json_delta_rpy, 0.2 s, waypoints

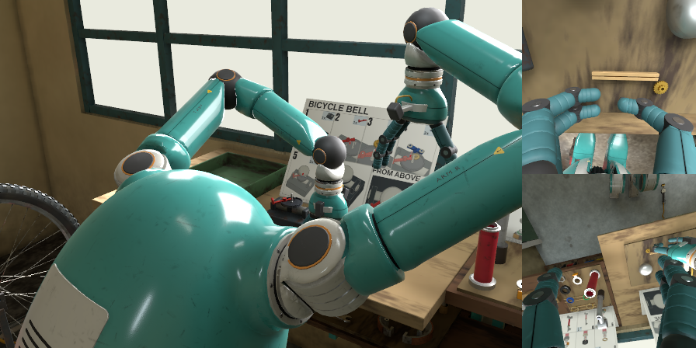R 404 -172 282, 0 0 -100, 0 100 0, 126, tips 0 -75 146, 12 74 147, -12 74 147. L 432 50 22, 0 0 -100, 15 -99 0, 20, tips 0 19 130, 12 -18 131, -12 -18 131. Base. Camera -365 -621 603, 63 70 -35, 74 -68 -3

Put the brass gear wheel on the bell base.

{"right": {"position": {"x": 0.1, "y": -0.3, "z": -0.3}}, "left": {"position": {"x": 7.7, "y": -15.2, "z": 17.0}, "rotation": {"roll": 0.0, "pitch": 0.0, "yaw": 19.0}, "thumb": {"thumb_x": 0.0, "thumb_y": -0.5, "thumb_z": 0.1}, "index": {"index_x": 0.0, "index_y": -0.3, "index_z": 0.1}, "middle": {"middle_x": 0.0, "middle_y": -0.3, "middle_z": 0.1}}, "base": {"forward": -0.1, "left": 0.1, "turn_left": 0.0}}
